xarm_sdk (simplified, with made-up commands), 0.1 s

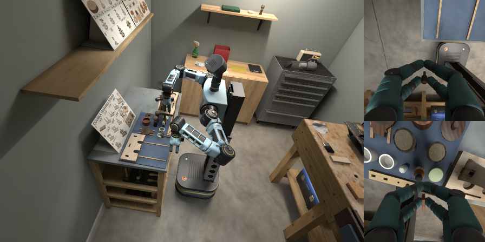R 383 -36 147, -2 -4 -100, 30 -95 3, 0, tips 18 -6 128, 19 5 127, -19 7 131, -19 -10 131. L 261 418 219, 0 0 -100, 0 -100 0, 0, tips 19 6 130, 19 -7 130, -19 -13 131, -19 12 131. Base. Camera 229 1178 1155, 1 -74 -67, -99 -11 11
right.set_servo_cartesian([382.5, -35.6, 147.3, 178.2, 1.7, 17.3])
right.set_gripper_position(0)
right.move_thumb(18.1, -5.8, 127.7)
right.move_index(18.6, 4.5, 127.0)
right.move_middle(-18.6, 6.7, 131.2)
right.move_ring(-18.6, -10.1, 131.1)
left.set_servo_cartesian([260.7, 418.0, 219.0, -179.7, -0.1, 0.2])
left.set_gripper_position(0)
left.move_thumb(18.6, 5.8, 130.1)
left.move_index(18.6, -7.4, 130.4)
left.move_middle(-18.6, -12.7, 131.4)
left.move_ring(-18.6, 12.4, 131.0)
base.move(0.0, 0.0, 0.0)

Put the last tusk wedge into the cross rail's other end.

right.set_servo_cartesian([394.5, -60.1, 147.8, 177.6, 3.5, 35.3])
right.move_thumb(18.1, -9.8, 129.7)
right.move_index(18.6, 10.5, 129.1)
right.move_middle(-18.6, 1.7, 129.2)
right.move_ring(-18.6, -5.1, 129.1)
left.set_servo_cartesian([260.7, 417.9, 219.1, -179.7, -0.1, 0.2])
left.move_thumb(18.6, 4.0, 129.4)
left.move_index(18.6, -3.8, 128.7)
left.move_middle(-18.6, -7.1, 129.6)
left.move_ring(-18.6, 6.7, 129.6)
base.move(0.1, 0.2, 0.0)
